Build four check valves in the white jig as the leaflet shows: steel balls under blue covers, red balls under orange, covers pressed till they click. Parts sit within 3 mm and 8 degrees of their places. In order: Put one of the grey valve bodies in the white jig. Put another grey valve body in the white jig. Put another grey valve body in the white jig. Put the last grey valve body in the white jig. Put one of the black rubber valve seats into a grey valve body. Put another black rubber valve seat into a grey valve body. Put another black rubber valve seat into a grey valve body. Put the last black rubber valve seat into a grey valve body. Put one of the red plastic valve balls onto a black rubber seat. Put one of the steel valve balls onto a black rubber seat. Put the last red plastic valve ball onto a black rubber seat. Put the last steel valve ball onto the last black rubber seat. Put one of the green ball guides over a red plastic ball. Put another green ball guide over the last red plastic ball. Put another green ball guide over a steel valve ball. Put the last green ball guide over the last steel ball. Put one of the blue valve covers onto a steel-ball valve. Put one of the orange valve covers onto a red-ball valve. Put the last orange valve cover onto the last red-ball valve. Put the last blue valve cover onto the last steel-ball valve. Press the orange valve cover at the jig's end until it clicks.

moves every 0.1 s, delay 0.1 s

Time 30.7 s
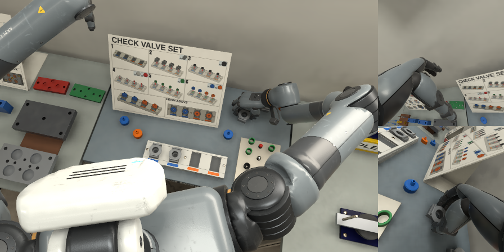C566 R549754377500600500408500539041t517516624i526574625m506573625r487540566e585636319 L437631389500600501521501402096t517513622i529394623m506393625r482393621e381623308

Rt500508499i500498499m500496499r500500499
R500495500t501514498i500497499m500494498r500500497
R500490499t501512499m500495499
R497482495t501511499i500495500r500500497
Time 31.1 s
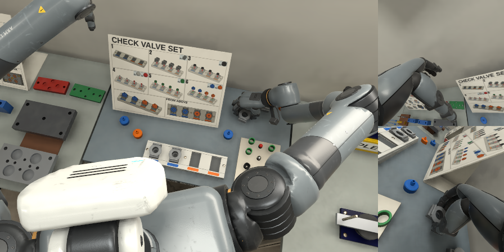C566 R549753377500600500408500539039t517516624i526572624m506571625r487540565e586635319 L437631389500600501521501402096t517513622i529394623m506393625r482393621e381623308

R494476488500498500500m500495499r500500497
R488477475500497500500m500494498
R482484463500497500500t501512498i500494499m500493498r500500497
R479492457500496500500r500500497
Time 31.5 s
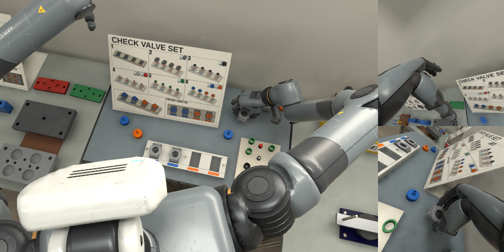C566 R546745372500600500407500537038t517517624i526572625m506571625r487540562e589627314 L437631389500600501521501402096t517513622i529394623m506393625r482393621e381623308

R477497456500496501500t501513498i499493498
R474500459500496501500t501514498m500493498r500501497
R470502462499496500500
R464502466499496500500
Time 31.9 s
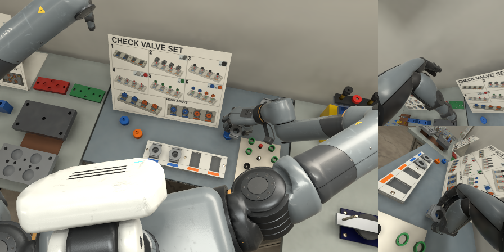C566 R536742353500600501405499531038t517517624i526572625m506571625r487541558e594624305 L437631388500600501521501402096t517513622i529394623m506393625r482393621e381623308

R460502470500496500500r500501499
R458502473500496500500
R457502476499496500500
R459502480500496500500
